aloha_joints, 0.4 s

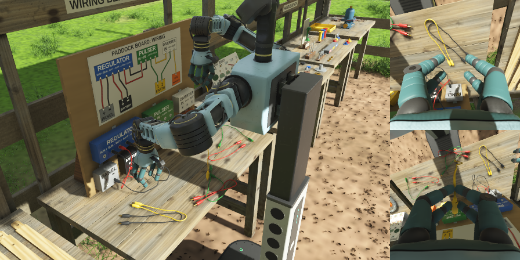R joints 113 3 -74 102 117 -100 32, 270 73 507, 0 0 -100, 29 96 0, 0, tips 19 -8 129, 19 8 129, -19 11 130, -19 -12 131. L joints 69 108 -92 134 78 -66 -72, 296 402 236, 7 -1 -100, 17 99 0, 35, tips 19 26 131, 19 -26 131, -19 -26 131, -19 26 131. Torso joints 857. Base. Camera -411 1101 992, 50 -71 -49, -82 -57 -2
[1.204, 1.893, -1.599, 2.332, 1.361, -1.158, -1.261, 0.32, 0.019, 0.026, 0.131, 0.019, -0.026, 0.131, -0.019, -0.026, 0.131, -0.019, 0.026, 0.131, 1.977, 0.055, -1.296, 1.786, 2.035, -1.746, 0.550, 0.00, 0.019, -0.008, 0.129, 0.019, 0.008, 0.129, -0.019, 0.011, 0.130, -0.019, -0.012, 0.131, 0.857, 0.000, 0.000, 0.000]

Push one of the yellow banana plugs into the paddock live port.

[1.204, 1.894, -1.599, 2.332, 1.361, -1.157, -1.262, 0.32, 0.019, 0.025, 0.131, 0.019, -0.026, 0.131, -0.019, -0.026, 0.131, -0.019, 0.026, 0.131, 1.978, 0.055, -1.297, 1.786, 2.035, -1.746, 0.550, 0.00, 0.019, 0.007, 0.121, 0.019, -0.015, 0.116, -0.019, -0.016, 0.116, -0.019, 0.015, 0.116, 0.857, 0.000, 0.000, 0.000]
